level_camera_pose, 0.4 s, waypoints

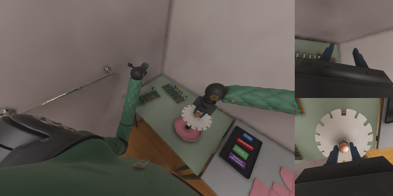R 328 559 330, -1 100 0, 66 1 -75, 35. L -27 458 706, 18 37 91, 66 -73 17, 60. Base. Camera 1561, 0 77 64, 100 0 0
R582640333499600500566501425035 L493615427518537591566427517060 B500500500

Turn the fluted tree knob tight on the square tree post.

R582640332500600500600500506035 L493614427518537591566427517060
